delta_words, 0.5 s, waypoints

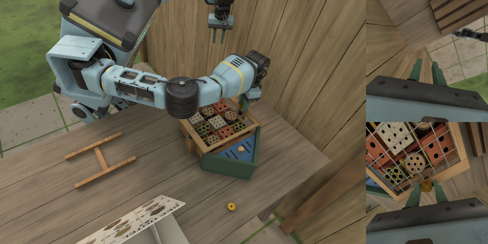R 263 709 674, 0 100 0, -22 0 98, 33. L 187 650 1049, 1 100 0, -99 1 14, 26. Base. Camera 1651, 2 77 63, 100 -2 0

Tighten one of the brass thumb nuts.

R near 1 cw 11 close 21 L right 1 down 1 tipaway 0 B500500501
